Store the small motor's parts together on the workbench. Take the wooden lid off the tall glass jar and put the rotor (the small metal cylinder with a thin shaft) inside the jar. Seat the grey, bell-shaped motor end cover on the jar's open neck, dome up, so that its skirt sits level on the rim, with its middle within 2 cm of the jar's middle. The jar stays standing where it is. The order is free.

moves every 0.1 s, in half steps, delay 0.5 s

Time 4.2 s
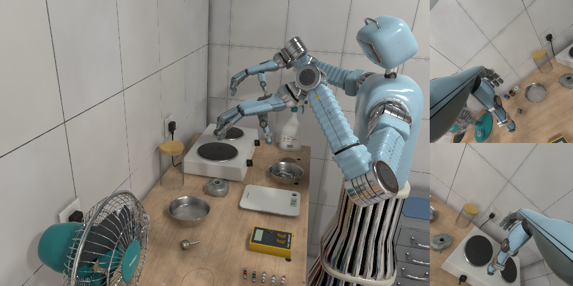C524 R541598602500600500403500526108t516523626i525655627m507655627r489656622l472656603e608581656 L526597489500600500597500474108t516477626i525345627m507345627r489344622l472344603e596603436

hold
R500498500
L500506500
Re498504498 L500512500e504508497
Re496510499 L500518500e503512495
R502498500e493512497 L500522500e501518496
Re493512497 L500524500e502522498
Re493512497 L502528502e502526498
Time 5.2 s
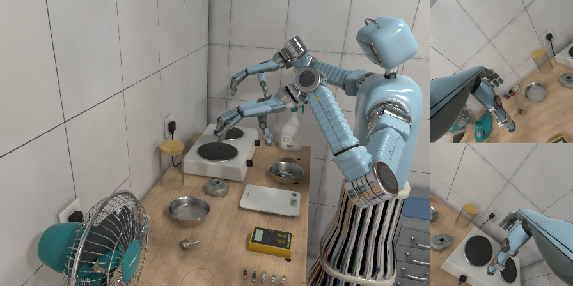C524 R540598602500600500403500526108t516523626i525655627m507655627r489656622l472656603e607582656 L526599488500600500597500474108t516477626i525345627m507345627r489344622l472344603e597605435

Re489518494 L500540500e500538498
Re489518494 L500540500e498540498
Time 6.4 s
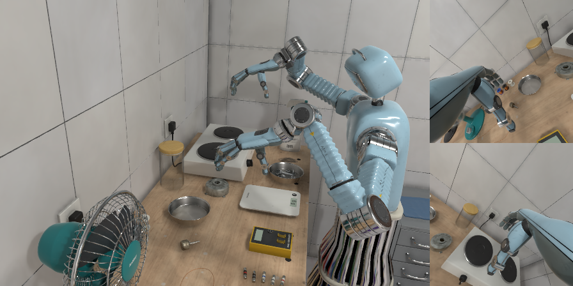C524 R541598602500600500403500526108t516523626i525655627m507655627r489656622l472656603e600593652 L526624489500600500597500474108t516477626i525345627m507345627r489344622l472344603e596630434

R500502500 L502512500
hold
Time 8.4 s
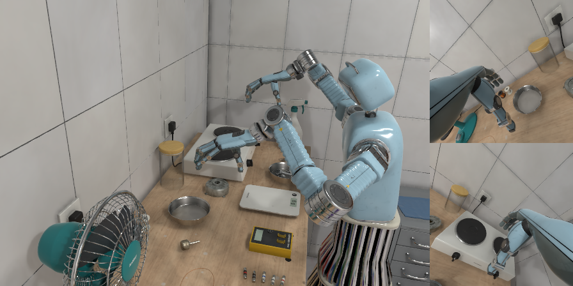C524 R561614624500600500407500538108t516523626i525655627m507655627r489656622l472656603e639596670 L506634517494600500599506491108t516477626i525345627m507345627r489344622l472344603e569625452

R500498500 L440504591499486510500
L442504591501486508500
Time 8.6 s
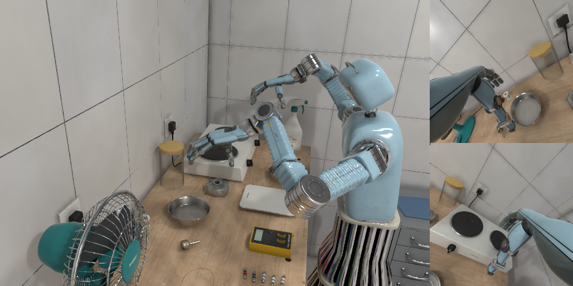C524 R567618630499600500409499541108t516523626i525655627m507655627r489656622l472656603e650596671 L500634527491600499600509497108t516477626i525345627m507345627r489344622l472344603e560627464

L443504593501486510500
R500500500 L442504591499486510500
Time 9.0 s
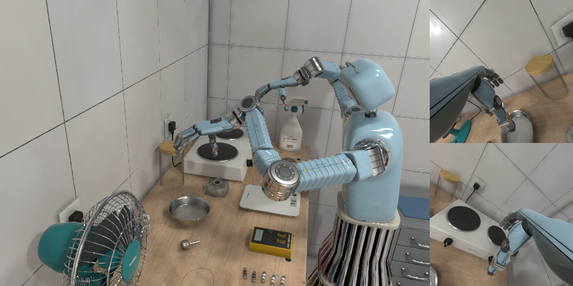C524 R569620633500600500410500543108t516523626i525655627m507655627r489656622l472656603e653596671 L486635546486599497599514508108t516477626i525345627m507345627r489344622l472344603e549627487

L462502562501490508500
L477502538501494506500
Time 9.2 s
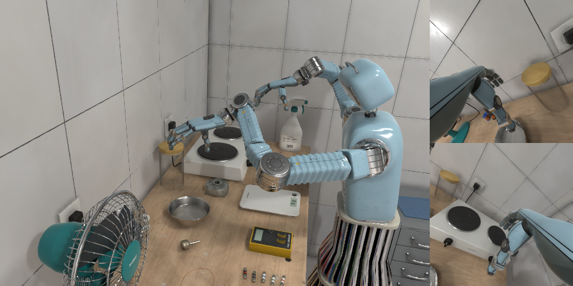C524 R569620633500600500410500543108t516523626i525655627m507655627r489656622l472656603e653596671 L480635556485599497598516513108t516477626i525345627m507345627r489344622l472344603e547626500

L490502516
hold
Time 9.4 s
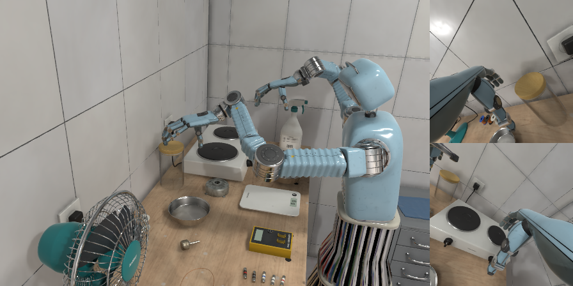C524 R569620633500600500410500543108t516523626i525655627m507655627r489656622l472656603e653596671 L473635566482598495596518519108t516477626i525345627m507345627r489344622l472344603e547624513

hold
hold
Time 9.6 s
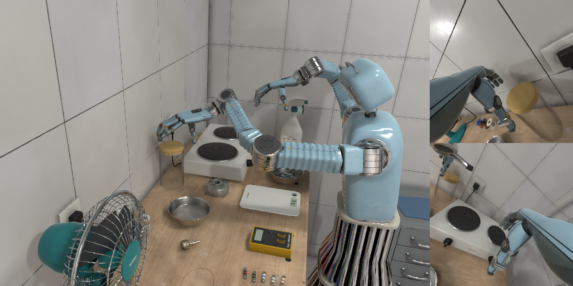C524 R569620633500600500410500543108t516523626i525655627m507655627r489656622l472656603e653596671 L468636574480598494595521523108t516477626i525345627m507345627r489344622l472344603e549622523

L494518501
L486538504
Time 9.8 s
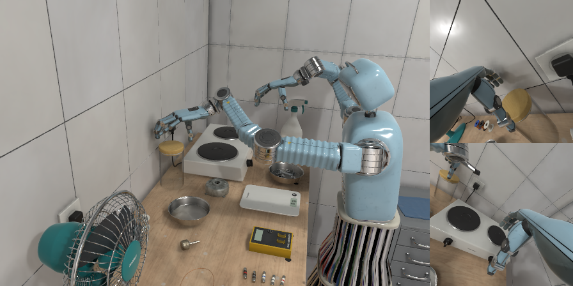C524 R569620633500600500410500543108t516523626i525655627m507655627r489656622l472656603e653596671 L466636578479598494594522525108t516477626i525345627m507345627r489344622l472344603e549621527

L488548504
L496546503
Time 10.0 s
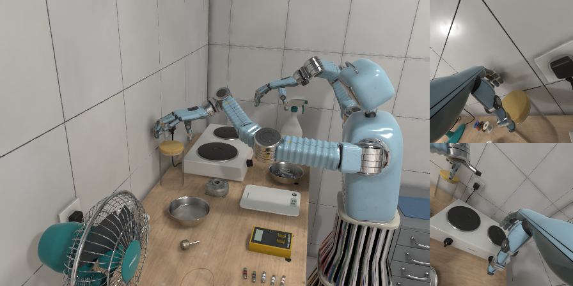C524 R569620633500600500410500543108t516523626i525655627m507655627r489656622l472656603e653596671 L466636577478597494594522525108t516477626i525345627m507345627r489344622l472344603e549621526

L500540500
L500532500
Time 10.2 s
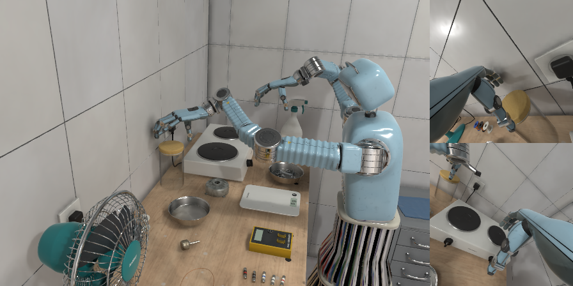C524 R569620633500600500410500543108t516523626i525655627m507655627r489656622l472656603e653596671 L466636577478597494594523525108t516477626i525345627m507345627r489344622l472344603e549622526

L500518498
hold
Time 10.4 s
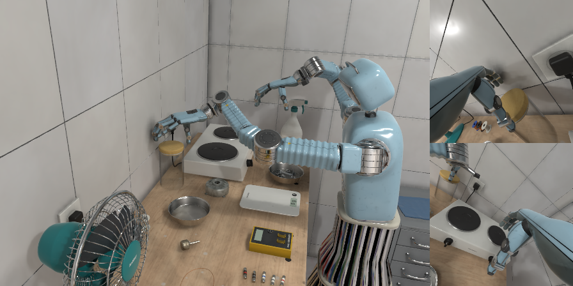C524 R569620633500600500410500543108t516523626i525655627m507655627r489656622l472656603e653596671 L464641578478597494594522525108t516477626i525345627m507345627r489344622l472344603e550625527

hold
hold
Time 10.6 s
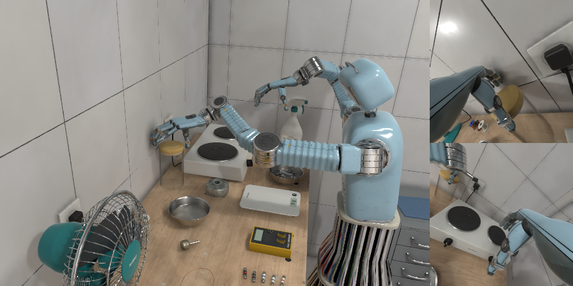C524 R569620633500600500410500543108t516523626i525655627m507655627r489656622l472656603e653596671 L464646578478597494594523525108t516477626i525345627m507345627r489344622l472344603e550627527

Lt500495500i500506500m500506500r500506500l500503503
Lt500491502i500512500m500512500r500512500l500509503
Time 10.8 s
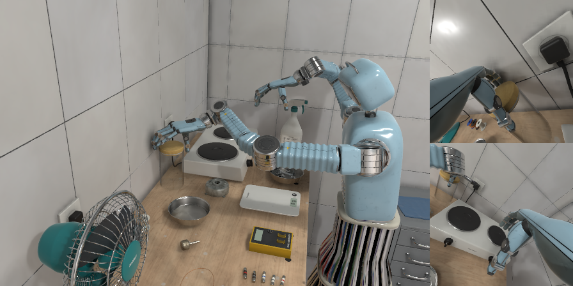C524 R569620633500600500410500543108t516523626i525655627m507655627r489656622l472656603e653596671 L463650578478597494594522525108t516477626i525345627m507345627r489344622l472344603e550629527

Lt500490501i500512500m500512500r500512500
L502500500t500490500i500510500m500511500r500511500l500508500
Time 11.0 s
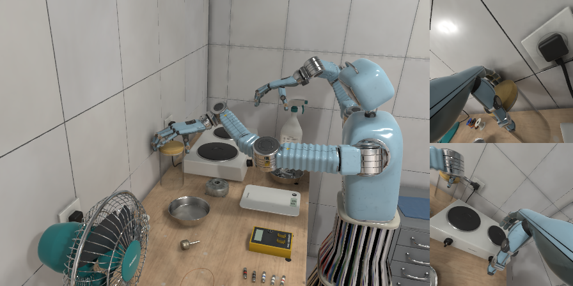C524 R569620633500600500410500543108t516523626i525655627m507655627r489656622l472656603e653596671 L464650578478597494594523525108t516477626i525345627m507345627r489344622l472344603e550629526

Lt500495501i500500501m500500501r500505500l500504499
Li500501501m500499501
Lt500492501i500504501m500501500r500501500
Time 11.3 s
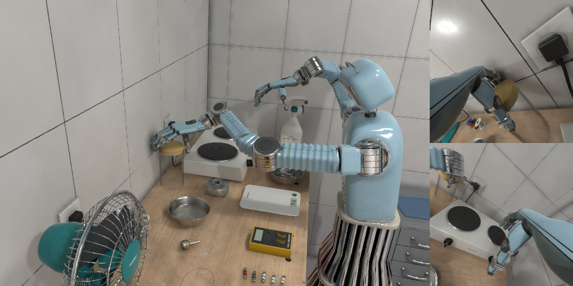C524 R569620633500600500410500543108t516523626i525655627m507655627r489656622l472656603e653596671 L463650578478597494594523525108t516474627i525349628m506349627r489348622l472346605e550629526

Lt500487501i499510501m500506500r500502501
Li499511502
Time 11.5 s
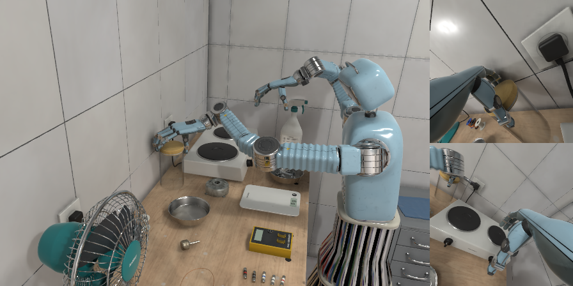C524 R569620633500600500410500543108t516523626i525655627m507655627r489656622l472656603e653596671 L463650578478597494594522525096t516469627i525357627m506356627r489357622l472354607e550629526

Lm500508501r501503501
L498496498r501503501
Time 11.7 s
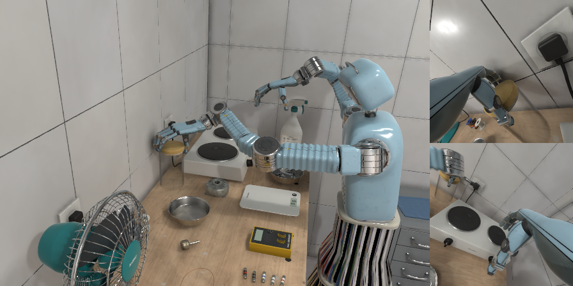C524 R569620633500600500410500543108t516523626i525655627m507655627r489656622l472656603e653596671 L464650578478597494594523525098t516470629i525355627m506354628r489359622l472357606e550629526

L498476498
L503456493500502500500
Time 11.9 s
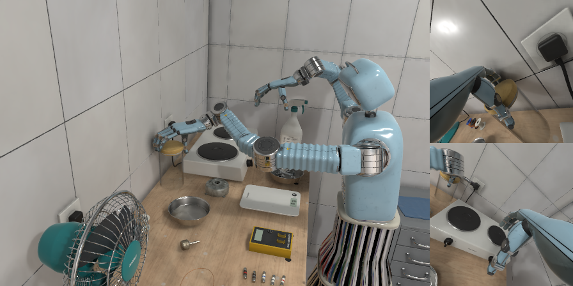C524 R569620633500600500410500543108t516523626i525655627m507655627r489656622l472656603e653596671 L464650578478597494594523525103t516472627i525353627m506352627r488357622l472357606e550629526

L521450467500508498500
L537464436499512496500
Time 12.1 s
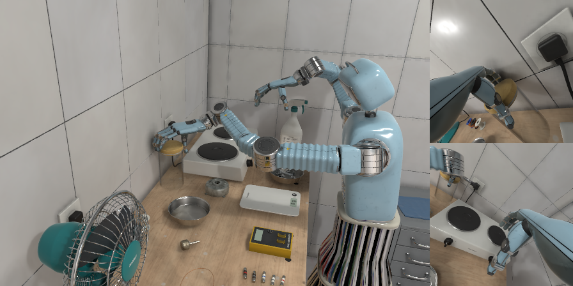C524 R569620633500600500410500543108t516523626i525655627m507655627r489656622l472656603e653596671 L464649578478597494594523525103t516470627i525351626m506351627r488356622l472357606e550629526

L546490415501514496500e488518378
L552510410501516494500
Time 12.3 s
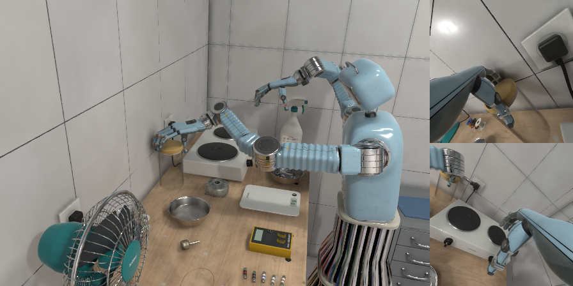C524 R569620633500600500410500543108t516523626i525655627m507655627r489656622l472656603e653596671 L464649578479597494594522525102t516469628i525351626m506350627r488355622l472357606e550628527

L554522409499518492500
L552528410499516492500
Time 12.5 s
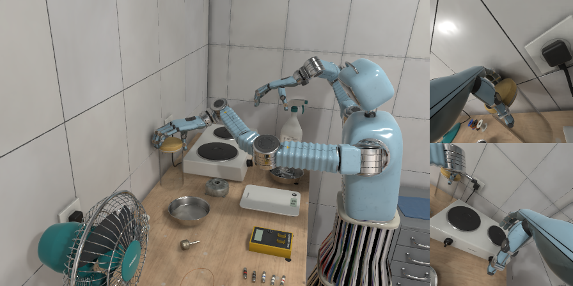C524 R569620633500600500410500543108t516523626i525655627m507655627r489656622l472656603e653596671 L464643577478597494595522523102t516469628i525351626m506350627r488355622l472357606e549626522

L552532410499516492500
L552536412499516492500
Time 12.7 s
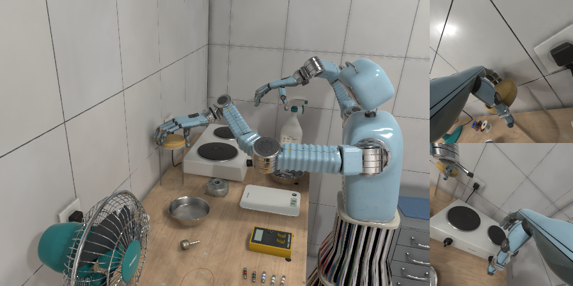C524 R569620633500600500410500543108t516523626i525655627m507655627r489656622l472656603e653596671 L469640569479598496596522519102t516469628i525351626m506350627r488355622l472357606e547628509

L552538414499516492500e552510387
L550538412499516492500
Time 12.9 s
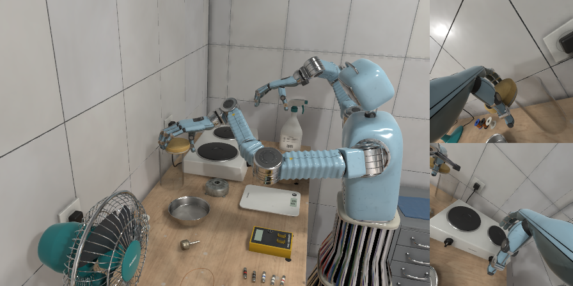C524 R569620632500600500409500542108t516523626i525655627m507655627r489656622l472656603e653596671 L475642559480598497597520512102t516469628i525351626m506350627r488355622l472357606e548632495

L550538412499516492500
L550542414501516492500
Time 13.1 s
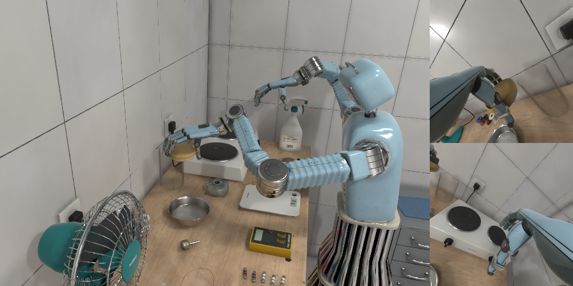C524 R569620633500600500410500543108t516523626i525655627m507655627r489656622l472656603e653596671 L480645549482598498598518506102t516469628i525351626m506350627r488355622l472357606e552635482

L550544416501516494500
L550546416499516494500
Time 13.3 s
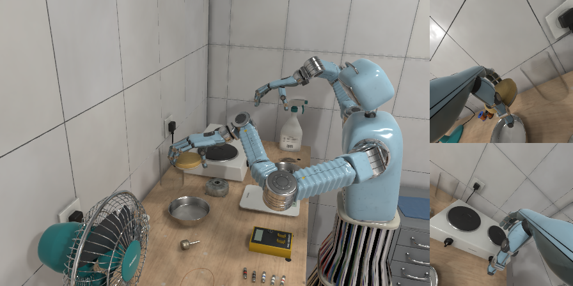C524 R569620633500600500410500543108t516523626i525655627m507655627r489656622l472656603e653596671 L486649540484599499599516500102t516469628i525351626m506350627r488355622l472357606e558637470

L549548416499516494500
Re500500500 L547552418499516494500e602410439
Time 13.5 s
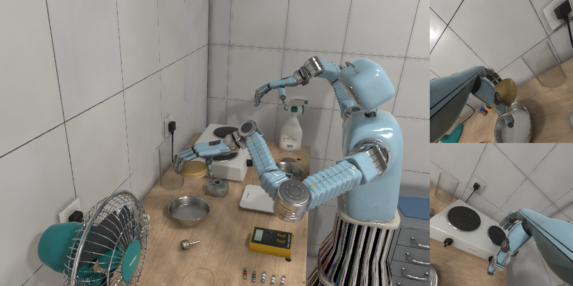C524 R569620633500600500410500543108t516523626i525655627m507655627r489656622l472656603e653596671 L491653530486599499599514494102t516469628i525351626m506350627r488355622l472357606e565637458

L543558423499514494500e590384463
L541562431501514494500e559362500
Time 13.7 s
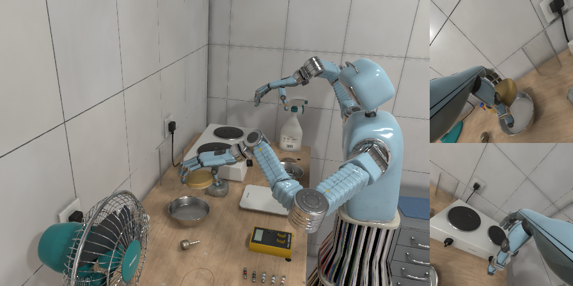C524 R569620633500600500410500543108t516523626i525655627m507655627r489656622l472656603e653596671 L497658521488599501598512487102t516469628i525351626m506350627r488355622l472357606e576635447

L532564453501514494500
L520562473499512494500
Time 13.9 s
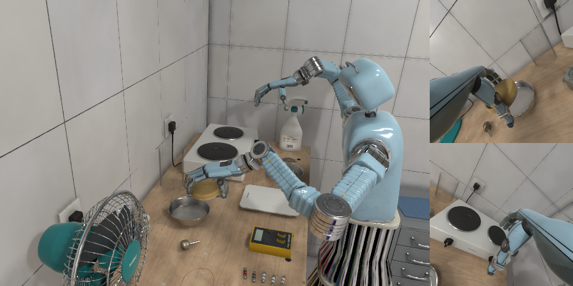C524 R569620632500600500410500543108t516523626i525655627m507655627r489656622l472656603e653596671 L502663512489599501598511481102t516469628i525351626m506350627r488355622l472357606e588629438

L510550486
L503534493
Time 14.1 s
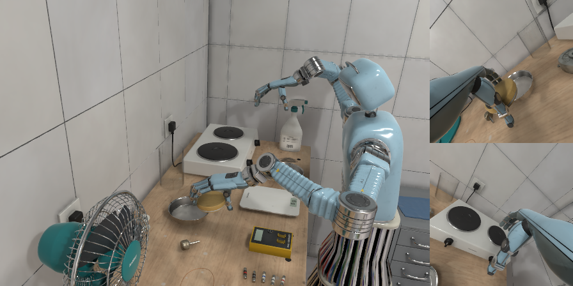C524 R569620632500600500409500543108t516523626i525655627m507655627r489656622l472656603e653596671 L507669503491600501596509475102t516469628i525351626m506350627r488355622l472357606e598616433

L502516500
Lt500490502i498514503m500510501r501503500
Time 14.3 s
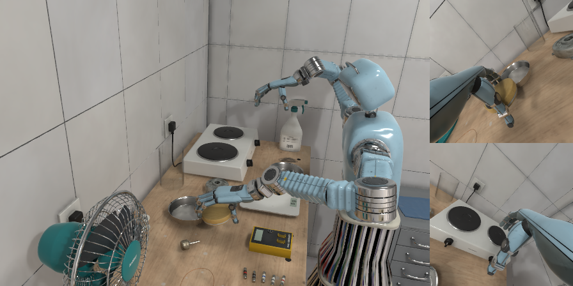C524 R569620632500600500410500543108t516523626i525655627m507655627r489656622l472656603e653596671 L511676496493600501595507470102t516469628i525351626m506350627r488355622l472357606e601605435

hold
hold
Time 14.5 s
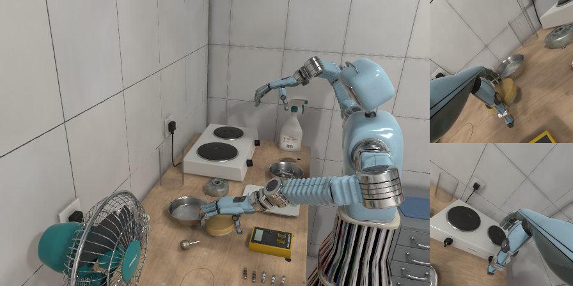C524 R569620633500600500410500543108t516523626i525655627m507655627r489656622l472656603e653596671 L513683494495600502594506466102t516469628i525351626m506350627r488355622l472357606e601608434

hold
hold
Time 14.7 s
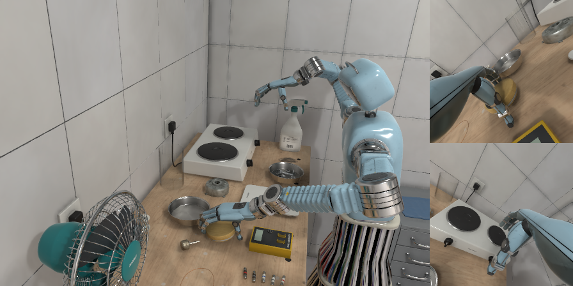C524 R569620632500600500410500543108t516523626i525655627m507655627r489656622l472656603e653596671 L513686494495600502594505466102t516469628i525351626m506350627r488355622l472357606e601611433

L500498498
Lt499492501i499515504r502504501
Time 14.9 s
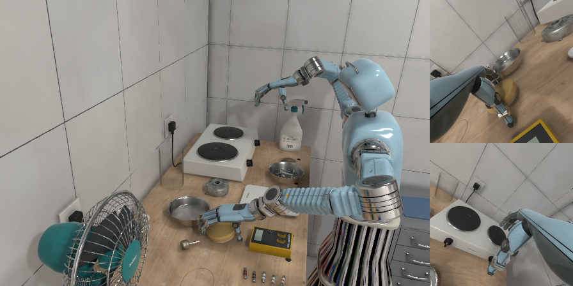C524 R569620633500600500410500543108t516523626i525655627m507655627r489656622l472656603e653596671 L513686494495600502594505466100t516467628i525351626m506350627r488355622l472357606e601611433

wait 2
Lt500497501i499507502m500505501r500502500
Lt501500500i500500499m500499500r499500500
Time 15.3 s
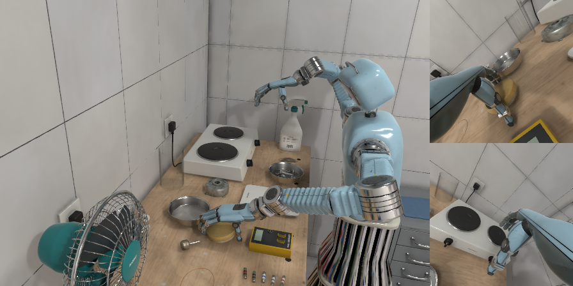C524 R569620633500600500410500543108t516523626i525655627m507655627r489656622l472656603e653596671 L513686494495600502594505466100t516467628i525351626m506350627r488355622l472357606e601611433

Lt501500500i500497500m500497500r500497500l500498500
Lt500502499i500495500m500495500r500495500l500496500
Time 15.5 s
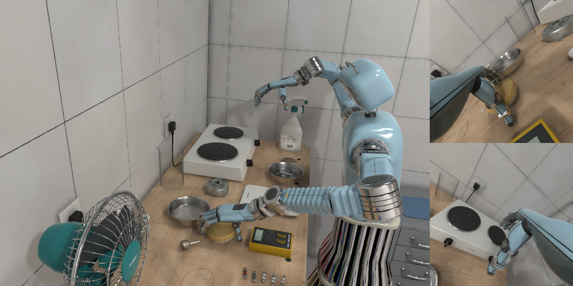C524 R569620632500600500410500543108t516523626i525655627m507655627r489656622l472656603e653596671 L513686494495600502594505466100t516468628i525351627m506351627r489355622l472357606e601611433

Lt500507498i499493500m500495500r501488500l500490499
Lt500509498i499495501m500496500r500491500l500489497
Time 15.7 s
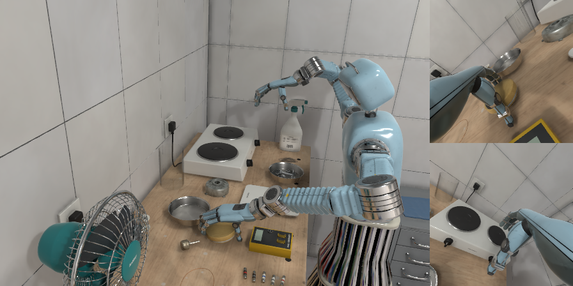C524 R569620632500600500410500543108t516523626i525655627m507655627r489656622l472656603e653596671 L513686494495600502594505466100t516468628i525352627m506351627r489355622l472357606e601611433

Lt500506499i500499501m500499500
Lt500502500
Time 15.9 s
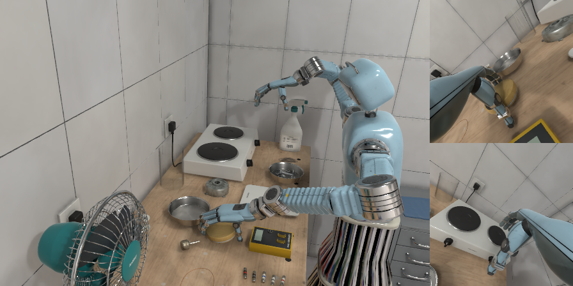C524 R569620632500600500410500543108t516523626i525655627m507655627r489656622l472656603e653596671 L513686493495600502594505466103t516470628i525350626m506350627r488355622l472357606e601611433

hold
Li500501500
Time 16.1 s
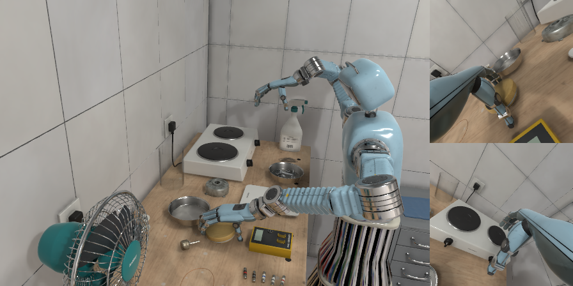C524 R569620632500600500410500543108t516523626i525655627m507655627r489656622l472656603e653596671 L513686493495600502594505466108t516471627i525347627m506347627r488351622l472353606e601611433

hold
hold
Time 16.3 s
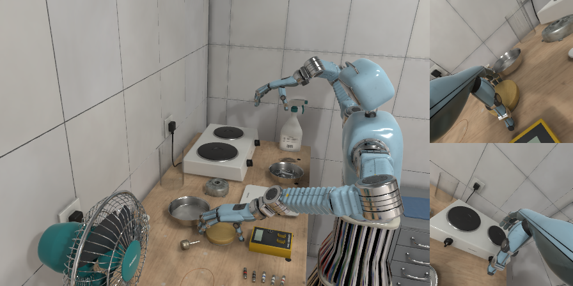C524 R569620632500600500410500543108t516523626i525655627m507655627r489656622l472656603e653596671 L513686494495600502594505466108t516477626i525343627m506344627r488344622l472344603e601611433

hold
hold
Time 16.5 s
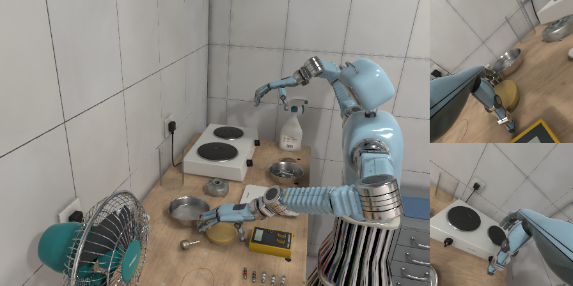C524 R569620632500600500410500543108t516523626i525655627m507655627r489656622l472656603e653596671 L513686494495600502594505466108t516478626i525344627m506344627r488344622l472345604e601611433

Le495490505
L502490502
L502466502
L504446512
L508432543
